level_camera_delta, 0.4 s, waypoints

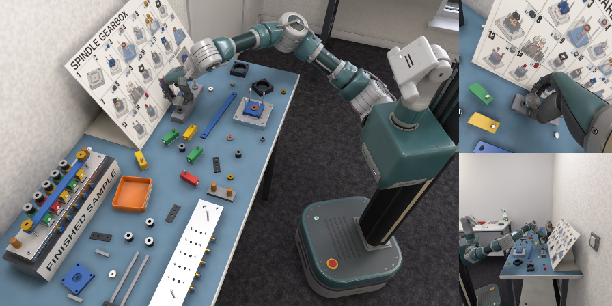R -163 832 866, 0 100 -1, -89 1 45, 34, tips 15 22 124, 23 71 125, 6 71 125, -10 42 57, -22 41 52. Base. Camera 915, 0 79 61, 100 0 0

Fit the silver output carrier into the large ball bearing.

R548440500500500500485t501509498i499494499m500495499r501500500l501499500 B500500500
